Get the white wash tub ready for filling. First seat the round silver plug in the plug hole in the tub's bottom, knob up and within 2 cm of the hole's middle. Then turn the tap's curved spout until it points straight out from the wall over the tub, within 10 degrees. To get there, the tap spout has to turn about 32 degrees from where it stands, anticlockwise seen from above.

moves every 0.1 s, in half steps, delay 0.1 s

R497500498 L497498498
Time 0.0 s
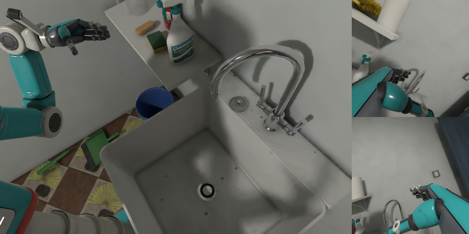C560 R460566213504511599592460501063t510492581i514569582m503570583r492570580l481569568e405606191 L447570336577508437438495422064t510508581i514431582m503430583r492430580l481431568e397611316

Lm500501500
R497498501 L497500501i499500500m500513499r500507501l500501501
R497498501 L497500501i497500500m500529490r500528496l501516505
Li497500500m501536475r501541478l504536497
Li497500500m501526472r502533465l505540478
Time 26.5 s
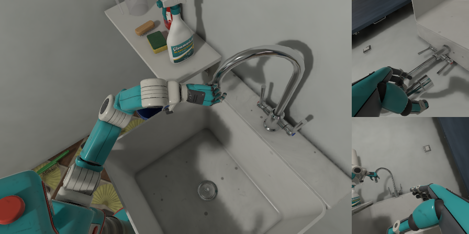C560 R460655213504511599592460501063t510492581i514569582m503570583r492570580l481569568e403695184 L508616332556544570422500563029t510495582i510443582m504471549r493474544l486475539e436632333

hold
hold
L495500497
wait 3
L499498502t500496500i500506500
L502498505
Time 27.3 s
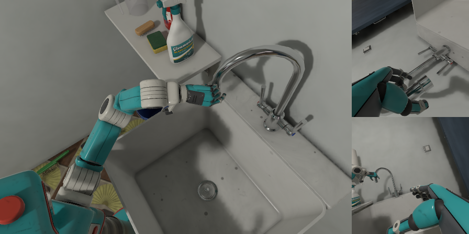C560 R460655213504511599592460501063t510492581i514569582m503570583r492570580l481569568e403695184 L508617332556544570422500562028t510495582i510443582m504471549r493474544l486475539e436632333

L503498506t500496500i500505500
L502498508t500496500i500505500
Lt500496500i500505500
Lt500496500i500504500
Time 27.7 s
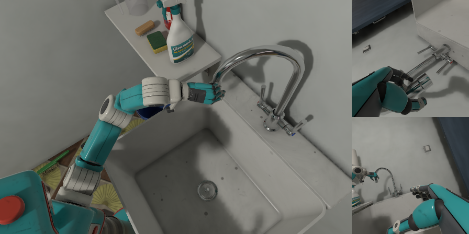C560 R460655213504511599592460501063t510492581i514569582m503570583r492570580l481569568e403695184 L509616334556543570422500563019t510490582i510450583m504471549r494474544l486475539e436632332

L498500499t500495500i500504500
Lt500495500i500504500
Lt500495500i500504500
Lt500499500i500505500
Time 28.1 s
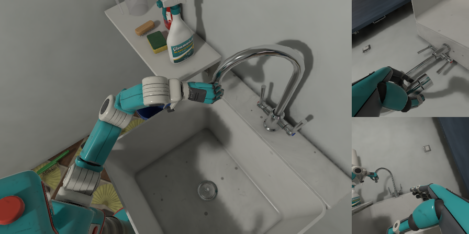C560 R460655213504511599592460501063t510492581i514569582m503570583r492570580l481569568e403695184 L509616334556543570422500563013t510485582i510454583m504472549r493474544l486475539e437632332

L499500486498498499500t500494499i500505499
L500498470498494499500t501485496i502513496m500500498r500500498l500499499
L503498454500492500500t502476491i503518492l501500498
L505498441500490500500t502482494i502512495m500500498l501500498
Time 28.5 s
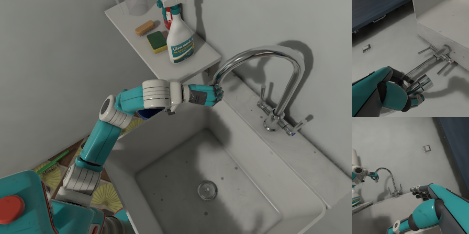C560 R460655213504511599592460501063t510492581i514569582m503570583r492570580l481569568e403695184 L510616330554544572420500560011t510485582i510457583m504472548r494474543l486474538e438631331

L511498435500490500500t501485496i502510497m500500498r500500498l501500498
L515498435500490500500t501484495i502513496m500500498
L520498440500488500500t501482494i503515494m500500498r500500498l500500498
L521498445500490500500t500484495i502513495m500500498r500500498
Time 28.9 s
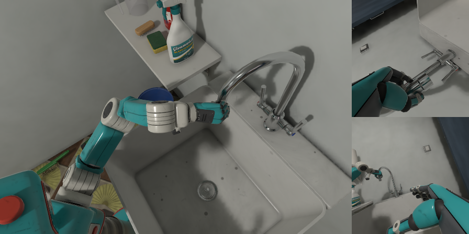C560 R460655213504511599592460501063t510492581i514569582m503570583r492570580l481569568e403695184 L513617317548544576416500554010t511484582i510456583m504471545r494474540l487474536e444626323

L518498455500492500500t500483495i502514495m500500498
L513498468500494500500t500484495i501512496m500500498r500500498l500499499
L505498482
Lm500499499r500499499
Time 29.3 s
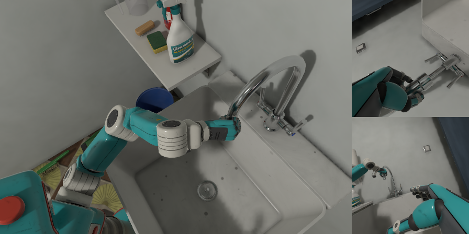C560 R460655213504511599592460501063t510492581i514569582m503570583r492570580l481569568e403695184 L517616309543544579412499548010t511484582i510456582m504471543r494473538l486474535e447624317

hold
Li502514495m500499499r500499499l500499499
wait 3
L494498499
hold
L496498500i503515494
Lt500486496i503514495
